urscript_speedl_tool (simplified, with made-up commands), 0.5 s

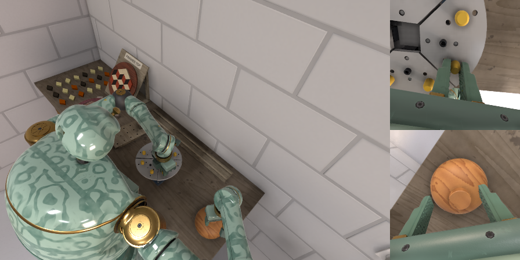R 179 882 301, 0 100 0, -99 0 -17, 70. L -50 866 503, 0 100 0, 64 0 -77, 15. Base. Camera 992, 8 75 66, 99 -10 0

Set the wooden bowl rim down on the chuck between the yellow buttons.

right: speedl(in_tool([-0.041, 0.002, 0.041, 0.00, 0.00, 0.00]), a=5)
right: rq_move(92)
left: speedl(in_tool([0.000, -0.003, -0.029, 0.00, 0.00, 0.00]), a=5)
left: rq_move(189)
set_base([0.000, 0.000, 0.000])
